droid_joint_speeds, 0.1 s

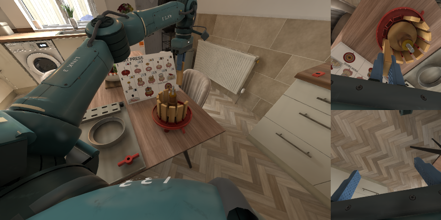R joints -1 118 24 114 -55 97 -147, 327 -352 342, 0 0 -100, 0 100 0, 110. L joints 109 18 -99 42 -75 101 -74, 611 200 297, 0 0 -100, -99 15 0, 11. Torso joints 333. Base. Head 26 43. Camera 104 36 507, 66 32 -68, 43 -90 0

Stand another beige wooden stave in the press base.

[0.00, 0.00, 0.00, 0.00, 0.00, 0.00, 0.00, 0.00, -0.37, 0.14, -0.06, 0.35, -0.12, -0.43, 0.18, 1.00, 0.000, 0.000, 0.000, 0.00, 0.00, 0.00]
